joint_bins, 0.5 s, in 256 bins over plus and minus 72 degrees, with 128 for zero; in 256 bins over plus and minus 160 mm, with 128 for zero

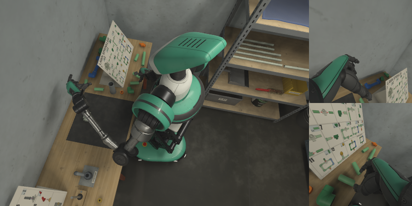R joints 17 47 -69 128 -9 -97 131, 324 -150 77, 26 19 -95, 59 -81 0, 25, tips 15 19 125, 15 75 125, 6 43 75, -10 40 66, -21 39 59. L joints 5 37 5 120 63 -51 41, 506 196 345, 28 -79 -54, -96 -21 -20, 72, tips 15 12 123, 16 -105 124, 6 -43 75, -10 -40 66, -21 -39 60. Torso joints 362. Base. Camera -114 503 1305, 17 -39 -90, -85 -52 7

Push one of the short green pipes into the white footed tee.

130 120 124 115 124 131 131 68 128 128 128 128 128 128 128 128 128 128 128 128 128 128 128 128 128 128 128 128 128 128 190 128 128 128 128 128 128 128 128 128 128 128 128 128 128 128 128 128 128 128
